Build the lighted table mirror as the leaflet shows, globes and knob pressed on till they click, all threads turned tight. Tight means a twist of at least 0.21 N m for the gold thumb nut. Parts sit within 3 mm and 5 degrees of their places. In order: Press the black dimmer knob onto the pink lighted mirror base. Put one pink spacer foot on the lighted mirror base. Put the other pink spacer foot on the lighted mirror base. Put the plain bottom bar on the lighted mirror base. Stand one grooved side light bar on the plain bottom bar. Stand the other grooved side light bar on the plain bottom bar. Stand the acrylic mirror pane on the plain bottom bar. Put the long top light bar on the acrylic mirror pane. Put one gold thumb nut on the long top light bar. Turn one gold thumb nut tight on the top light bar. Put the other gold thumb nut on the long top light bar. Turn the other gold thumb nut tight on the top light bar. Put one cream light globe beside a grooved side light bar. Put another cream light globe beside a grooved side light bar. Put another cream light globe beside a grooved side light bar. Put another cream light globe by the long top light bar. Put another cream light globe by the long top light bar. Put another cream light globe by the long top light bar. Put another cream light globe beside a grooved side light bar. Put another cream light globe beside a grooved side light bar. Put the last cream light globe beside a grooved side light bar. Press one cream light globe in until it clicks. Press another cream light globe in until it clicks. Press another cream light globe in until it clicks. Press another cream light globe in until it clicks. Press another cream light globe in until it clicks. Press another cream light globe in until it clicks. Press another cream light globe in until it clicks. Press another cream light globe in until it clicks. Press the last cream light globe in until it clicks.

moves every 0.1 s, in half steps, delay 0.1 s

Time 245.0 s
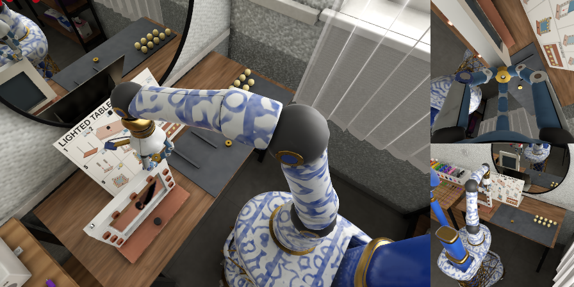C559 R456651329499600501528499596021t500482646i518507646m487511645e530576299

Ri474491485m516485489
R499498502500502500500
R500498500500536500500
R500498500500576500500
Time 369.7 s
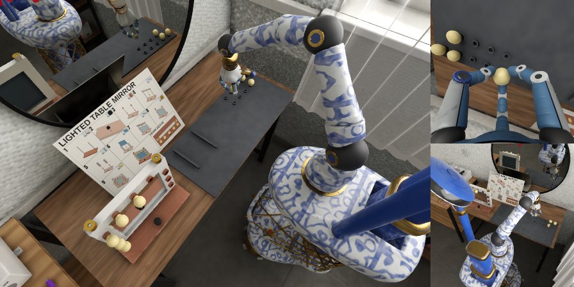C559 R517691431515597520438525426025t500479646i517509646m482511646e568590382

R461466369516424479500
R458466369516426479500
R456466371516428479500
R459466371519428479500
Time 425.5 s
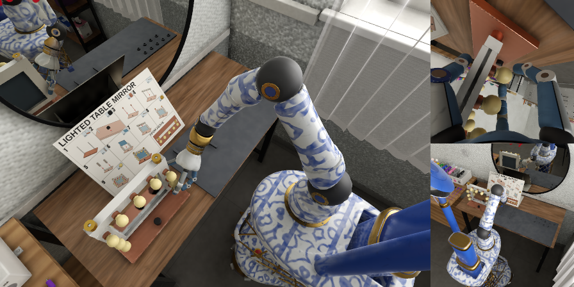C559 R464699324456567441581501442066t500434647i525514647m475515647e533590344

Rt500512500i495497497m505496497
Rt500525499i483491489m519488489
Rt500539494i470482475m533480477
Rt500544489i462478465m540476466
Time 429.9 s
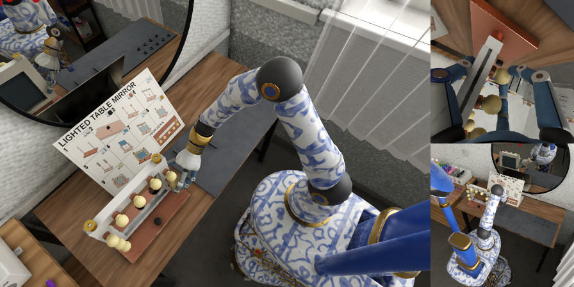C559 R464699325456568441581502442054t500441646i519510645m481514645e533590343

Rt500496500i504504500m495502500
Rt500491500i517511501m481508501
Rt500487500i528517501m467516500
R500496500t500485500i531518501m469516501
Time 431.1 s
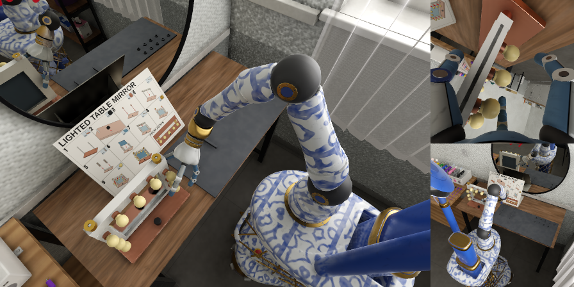C559 R464685324456568441581502441127t500423646i559534647m441534646e540583337

Rt500504500
Rt500505500i498499500m503498500
Rt500509500i493496500m508496500
Rt500513500i490494500m511494500
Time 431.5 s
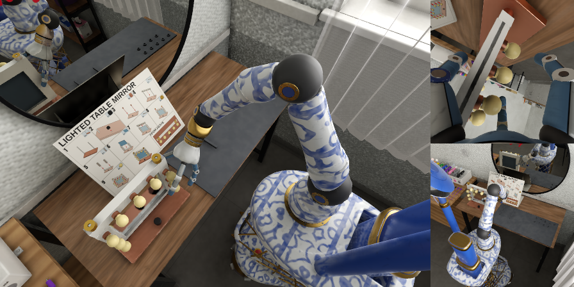C559 R464685324456568441581501441121t500428647i559534647m442533646e540583337

Rt500511500i490494500m511494500
Rt500508500i490494500m511494500
Rt500506500i490494500m511494500
Rt500503500i490494500m510494500
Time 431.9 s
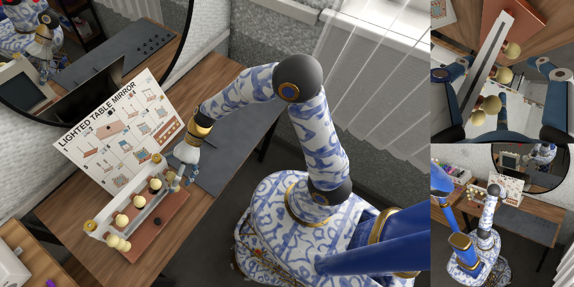C559 R464685324456567441581501441091t500441647i545526647m457525646e540583337

Rt500494500i490494500m510494500
Rt500493500i490494500m510494500
Ri489494500m510494500
Ri489494500m510494500
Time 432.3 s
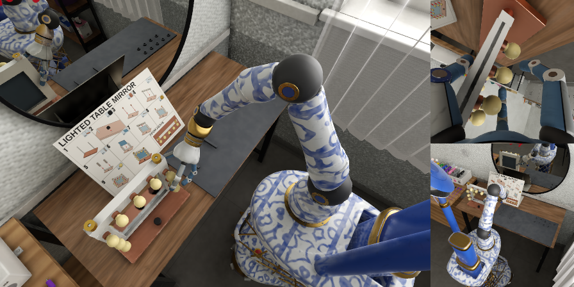C559 R464685324456567441581501441079t500436647i535520647m467519647e540583337

Ri489494500m510494500
Ri489494500m510494500
Ri489494500m504497500
Ri489494500m497501500
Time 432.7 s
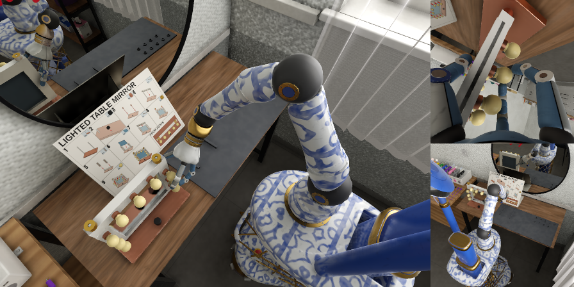C559 R464685324456567441581501442063t500435647i523513647m477514647e540583337

Rt500511500i496497498m505496498
Rt500525499i484490489m520488490
Rt500538495i470482476m535479477
Rt500545489i462478464m540476466
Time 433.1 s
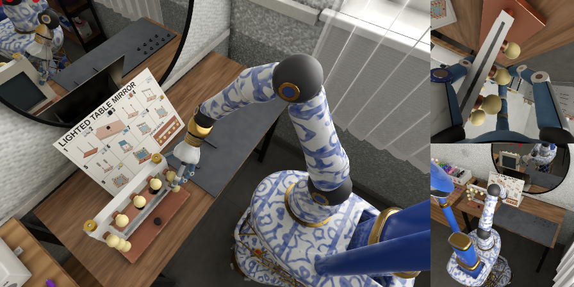C559 R464685324456568441581502442051t500443646i518510645m481512645e540583337

Ri462479466m538476468
Rm537477469
Rm536476470
Rt500542490i461481467
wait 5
Ri461481467
Ri460482467
hold
hold
hold
Rm536475470
Ri460482467
hold
hold
Ri460483467
hold
Rm535475470
hold
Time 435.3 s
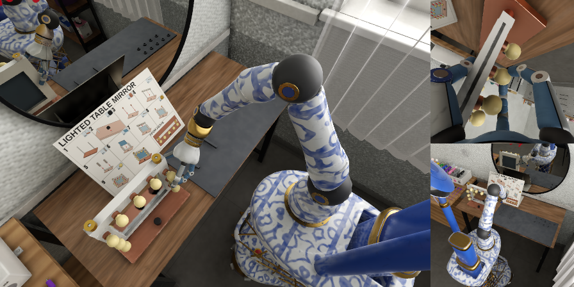C559 R464685324456568441581502442049t500444646i518509645m482512644e540583337

hold
hold
hold
Ri460484467
hold
hold
hold
Ri460484468
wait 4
Rt501534493i466485475m530479478
R502496501t500513499i485495493m513491494
Rt500499500i500500501m500500501
Rt500499500i501501500m499500500
Rt500499500m498500500
R502498501t500499500i500501499m498500499
Rt500496500i504504500m494502500
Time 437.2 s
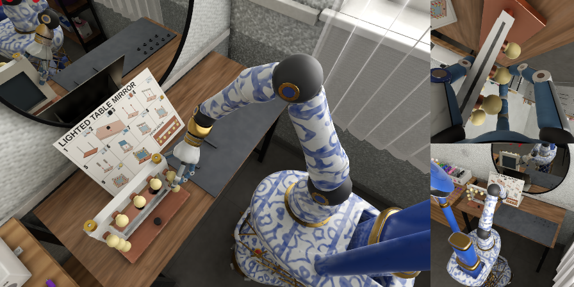C559 R464685324456568441581502442055t500441646i521510646m480514645e540583337

Rt500491500i516511500m481509501
Rt500486500i526517500m467516500
R500498500t500485500i530518500m469516500
R500484500t500486500i526515500m476513500
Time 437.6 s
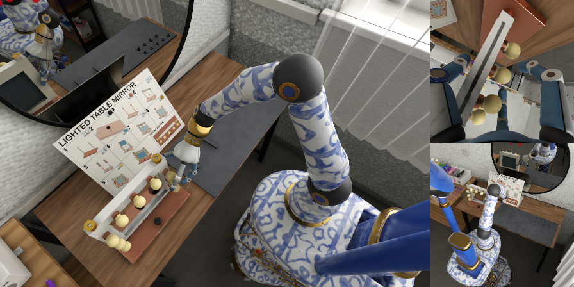C559 R464685324456568441581501441092t500430646i538522646m458524646e540583337

R500466500t500490500
R500450497t500495500
R498444499t500500501
R500452500t500504500
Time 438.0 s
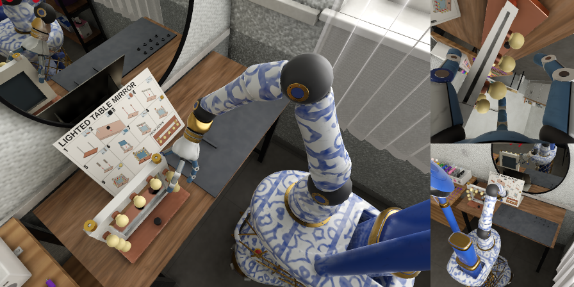C559 R464676324456568441581502441129t500418646i558534646m441534646e544579333

R500466500t500506500
Rt500506500
R498494499t500505500
Rt500504500
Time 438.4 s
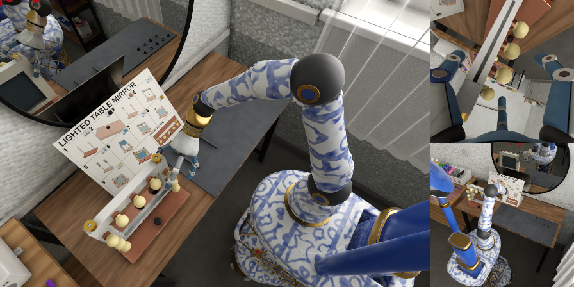C559 R464671324456568441581501441125t500424647i559534646m441534646e546578331

Rt500507500i494497500m505497500
Rt500511500i490494500m510494500
Rt500513500i489494500m511494500
Rt500510500i489494500m511494500
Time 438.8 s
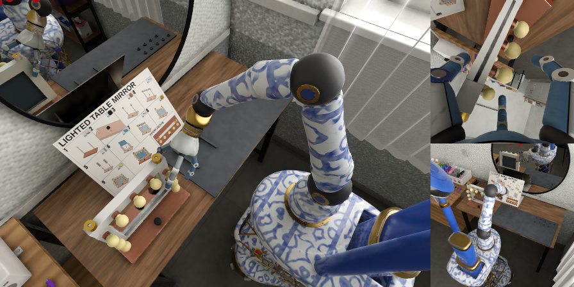C559 R464671324456568441581501441109t500434647i552530646m447531646e546578331

Rt500507500i489494500m511494500
Rt500506500i489494500m511494500
Rt500495500i490494500m511494500
Rt500494500i490494500m510494500
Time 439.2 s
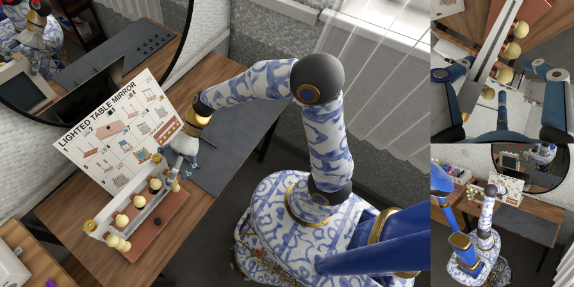C559 R464671324456568441581501441083t500441647i538522646m461523646e546578331

Rt500494500i490494500m510494500
Ri490494500m510494500
Ri490494500m510494500
Ri490494500m510494500
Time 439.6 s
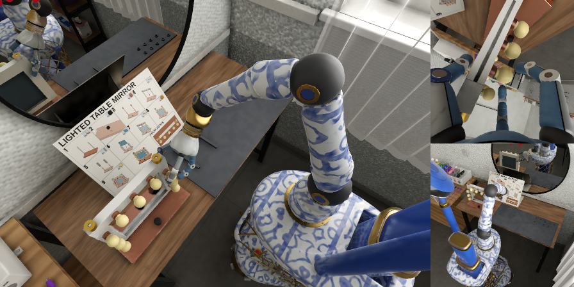C559 R464671324456568441581501441069t500435647i527516646m473516646e546578331

Ri490494500m510494500
Ri490494500m510494500
Rt500502500
Rt500517499i490494494m510494494
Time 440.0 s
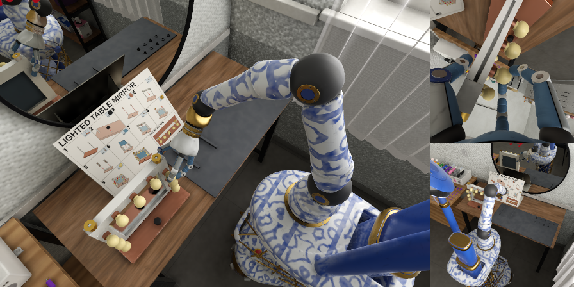C559 R464671324456568441581501441057t500436647i519511648m480511648e546578331

Rt500532497i475486483m525486483
Rt500543491i463479467m537479467
Rt500543490i460478464m539479465
Ri460479465
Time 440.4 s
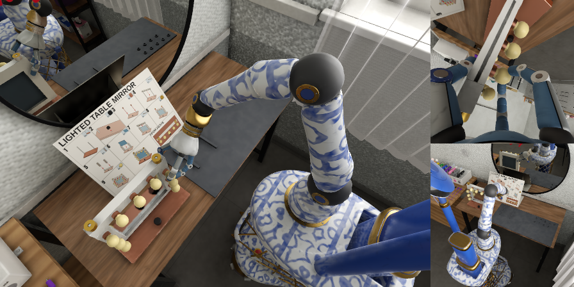C559 R464671324456568441581501442048t500444646i518509645m482509645e546578331

R501500498m538480467
Ri460480466
hold
hold
hold
Ri460480466
Ri460481466m539480467
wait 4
Ri460481466m539481467
hold
Rm539481468
hold
Ri460482467
hold
Rt500541489i459482466
hold
Rm539481468
hold
Rt500540490
hold
hold
hold
Ri459482466
hold
hold
hold
Rt500539490
Rm540481467
hold
Ri459483467m540481468
hold
hold
hold
Rt500530495i466486477m532484478
R504498498t500510500i487495495m512494495
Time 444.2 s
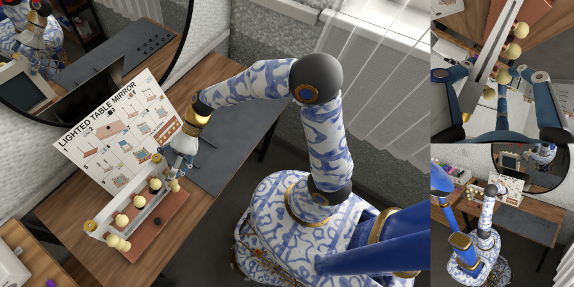C559 R464671325457568440581501442048t500445646i518510645m482510645e546578332

Rt500499500i500500501m500500501
Rt500499500i501501500m499501500
Rt500499500m499501500
Rt500499500i501502499m499502499
Rt500496500i506505500m494505500
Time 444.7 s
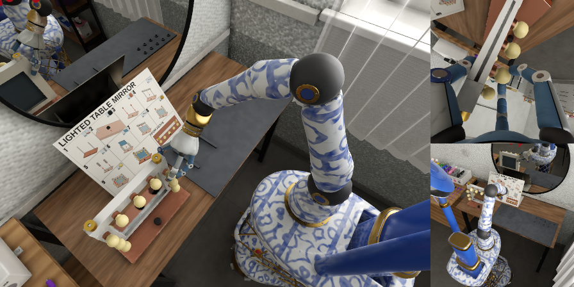C559 R464671324456568441581501442053t500442646i520510646m480510646e546578331

Rt500491500i518512500m482512500
Rt500485500i526516501m474515501
Rt500484500i528516500m472516500
Rt500485500i524514500m476514500
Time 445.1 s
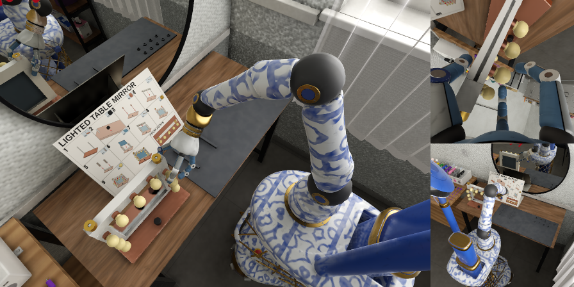C559 R465671324456568441581501441091t500429646i539523647m461523647e546578331

Ri516509500m484509500
hold
Rt500501500
R500498503t500503500
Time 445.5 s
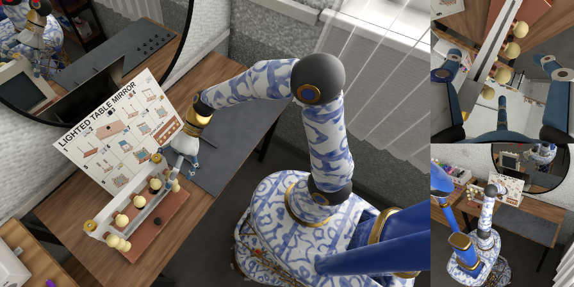C559 R465671324456568441581501441129t500417646i558534647m442534647e546578331

R504484511503494505500t500505500
R506468521506486511500t500505500
R500458521514474520500t500505500
R491454519519460530500t500504500
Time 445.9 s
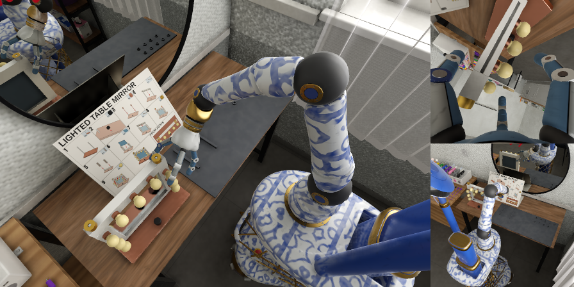C559 R465666328457567440586511450125t500424647i559534647m441534647e548577331

R484450515527448539500t500504500
R481446515530440545500t500504500
R481446515533436548500t500505500
R480448514531434549500
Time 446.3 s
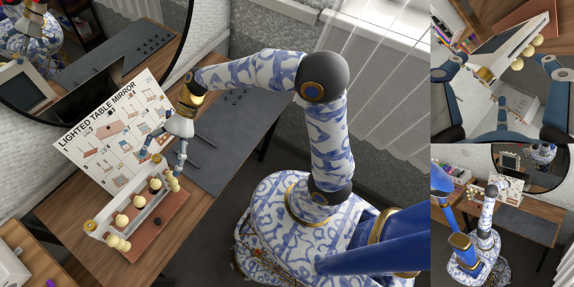C559 R462655331462569438590544494122t500430647i559534647m441534647e548578332

R478450513531434549500
R478450513531434549500
R480452514531434549500
R481454513530434548500
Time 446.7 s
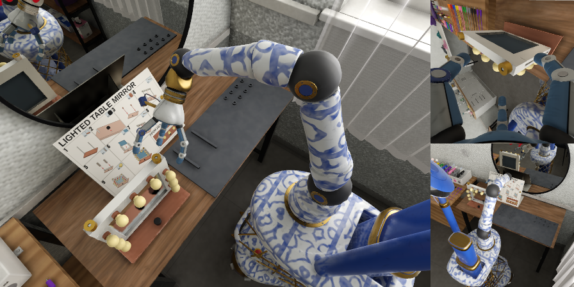C559 R458646333468571438566564540120t500432647i559534647m441534647e546579334

R482458511531434546500
R483462507531432546500
R485464505530432545500
R485468502530430542500
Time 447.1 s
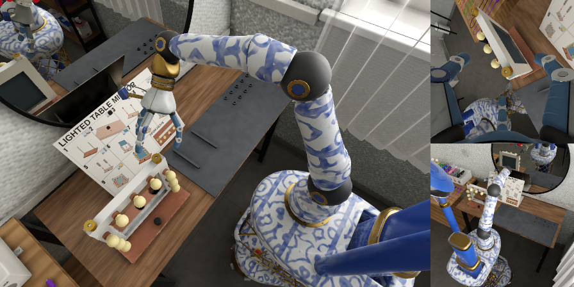C559 R455636335475577441507562578120t500432647i559534647m441534647e542582337

R487470499530430542500
R488474495528428541500
R491476492527428539500
R489480491525426538500
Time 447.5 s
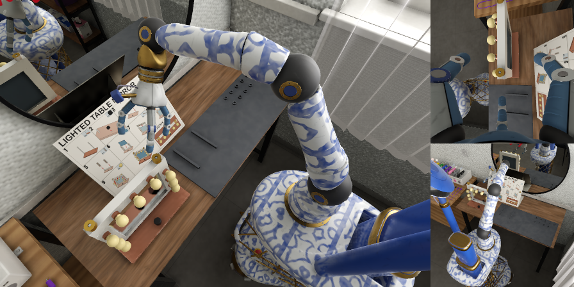C559 R452631335482583447450539578120t500432647i559534647m441534647e538585338

R492484485524426537500
R495488482523424534500
R499490477522422533500
R500492473520422531500
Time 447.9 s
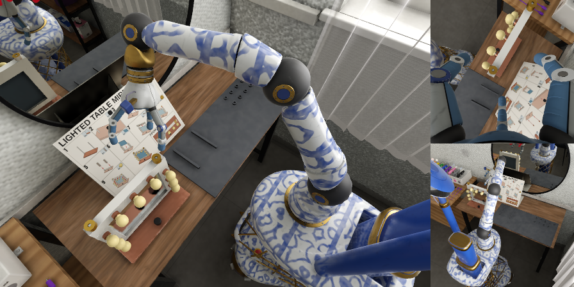C559 R451628332489588454410510542120t500432647i559534647m441534647e534587337

R502496470519420530500
R502500470519420527500
R503504473517420526500
R504506474517418526500
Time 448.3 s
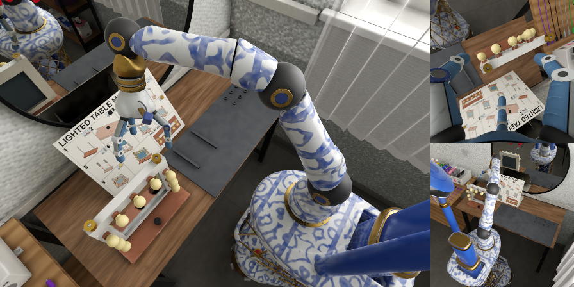C559 R452628327495592461401491492120t500432647i559534647m441534647e532587336

R506508476516418525500
R507510474514418523500
R506514476513416522500
R506516476514416520500
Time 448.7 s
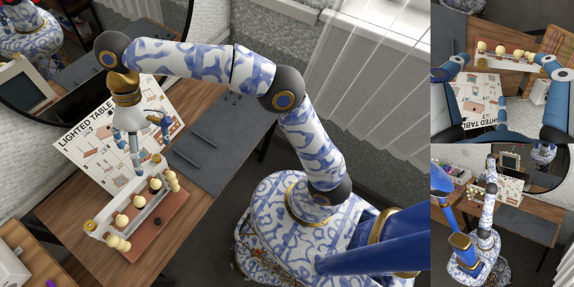C559 R453630322500596471425481436120t500432647i559534647m441534647e531587333

R506522478513416519500
R507524480513416519500e506496500
R507526483512416516500e506496502
R507528483512416516500e507496501
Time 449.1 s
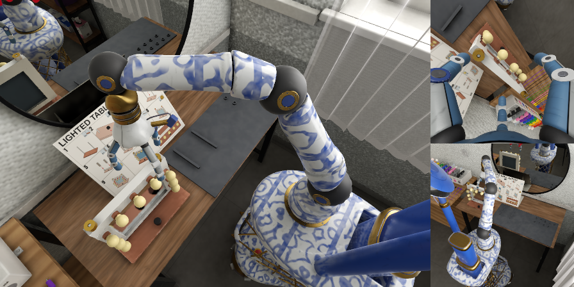C559 R454635317502599483486484402120t500432647i559534647m441534647e532586332

R505530483514414515500e507494498
R506530484512414513500
R505532486512418511500
R503534487512422511500
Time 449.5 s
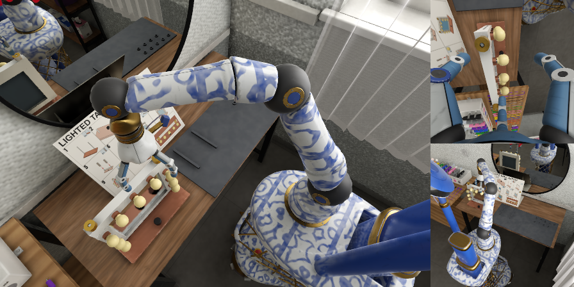C559 R455642314501600494547494412120t500432647i559534647m441534647e533585332

R503534487512432508500
R504534490509444505500
R502536494506464502500
R501534498502482501500
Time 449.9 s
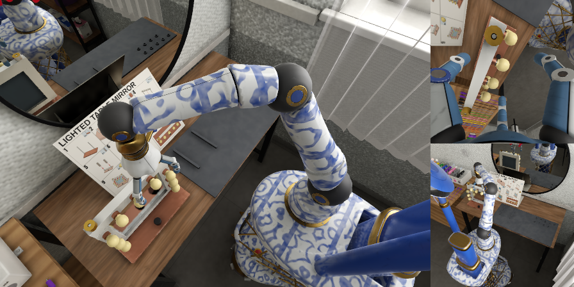C559 R455649313499600501577502436120t500432647i559534647m441534647e534585332

R501522498
hold
R500500500500500500500
hold
R500502500
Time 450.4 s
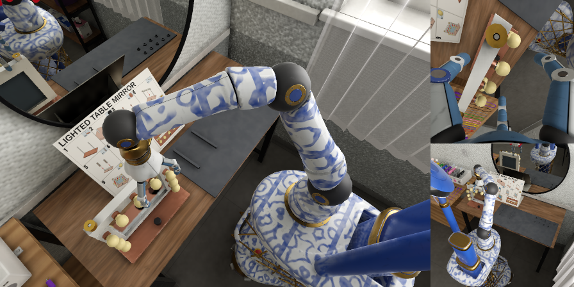C559 R455652313499600502580502440120t500432647i559534647m441534647e534585333

R500514500
R500526500
R499528502
R499524502502500501500
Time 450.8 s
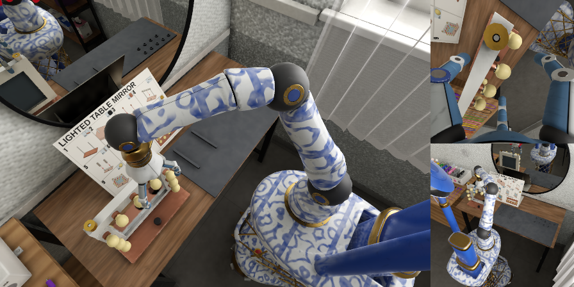C559 R455657313499600502580502440120t500432647i559534647m441534647e533586334

R500514500
hold
hold
Rt500502500i499499500m502499500
Rt500507500i494496500m507496500
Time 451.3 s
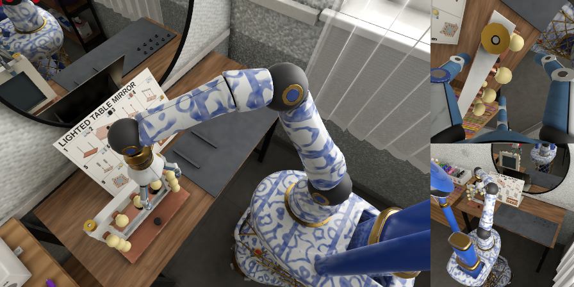C559 R455659313498600502580503440120t500432647i559534647m441534647e533586334

Rt500511500i491495500m510494500
Rt500510500i491495500m510494500
Rt500507500i491495500m510494500
Rt500493500i491495500m510494500
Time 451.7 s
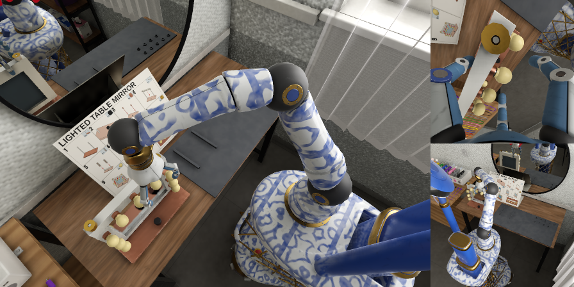C559 R455659313498600502580503440100t500441647i550529647m451528647e533586334

Ri491494500m510494500
Ri490494500m510494500
Ri490494500m511494500
Ri489494500m511494500
